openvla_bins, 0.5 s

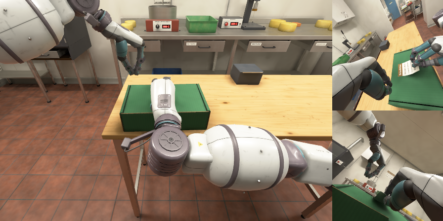R -13 -55 553, 2 -13 99, 1 -99 -13, 0, tips 22 49 152, 30 64 154, 6 67 154. L -122 -152 605, 0 79 61, -87 31 -39, 0, tips 21 -49 153, 30 -64 155, 6 -63 154. Base. Head 0 37. Camera 412, 0 -80 -60

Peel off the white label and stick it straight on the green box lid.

128 128 128 128 128 128 0 128 128 128 128 128 128 128 128 128 152 132 128 128 128 128 0 128 128 128 128 128 128 128 128 128 128 128 128 128 128
